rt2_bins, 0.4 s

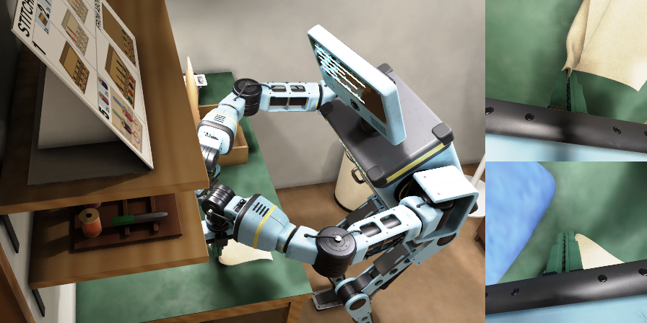R 604 -140 49, -3 -20 -98, -78 -60 14, 2. L 630 99 70, 1 -1 -100, -100 3 -1, 2. Base. Camera 904 947 1255, -27 -68 -68, -94 32 5

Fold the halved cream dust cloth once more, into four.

0 86 134 136 147 121 90 255 81 140 136 128 130 148 255 128 128 128
